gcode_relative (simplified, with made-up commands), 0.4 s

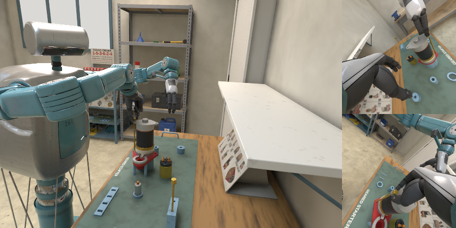R 416 22 1035, 0 -1 -100, 23 97 -1, 8, tips 15 30 124, 15 63 125, 6 43 74. L 544 170 1048, 1 0 -100, -34 94 0, 71, tips 16 -4 124, 24 -90 125, 7 -90 125. Base. Camera 689 -817 1327, -13 95 -30, 99 15 4

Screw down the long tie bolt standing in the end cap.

T1 G91 G1 X-0.6 Y-0.4 Z-0.1 A0.3 B-0.3 C37.9 S2.8
T1 M100 (thumb) 0.0 3.4 0.0
T1 M100 (index) 0.4 -2.3 0.2
